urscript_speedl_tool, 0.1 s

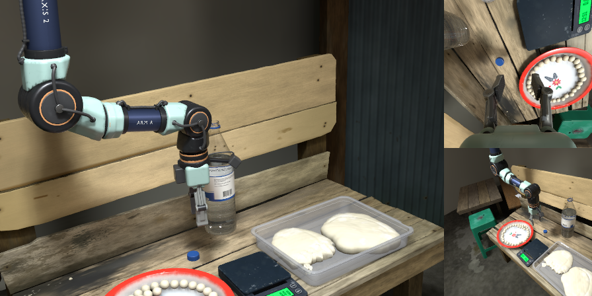R -87 585 1133, 1 100 1, 25 1 -97, 53. Camera 742, -2 35 94, 100 6 0

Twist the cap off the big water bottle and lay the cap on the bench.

speedl(in_tool([0.006, 0.015, -0.014, 0.00, 0.00, 0.00]), a=5)
rq_move(116)
